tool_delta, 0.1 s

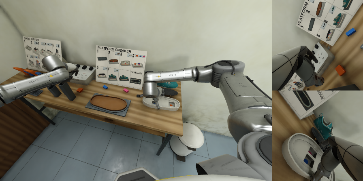R 165 604 470, 36 93 -11, 29 0 96, 104, tips 8 -14 132, 25 112 135, 7 104 135, -11 104 131. L -461 490 593, -42 90 13, -30 0 -95, 35, tips 13 -15 134, 16 -86 135, 7 -47 80, -11 -44 71. Base. Camera 632, 0 73 69, 100 0 0

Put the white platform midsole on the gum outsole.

R500500500500500500483t501523505i500491502m500495500r500499501 L500500500500500500499t500500500i501499499m500500500r500500501 B500500500
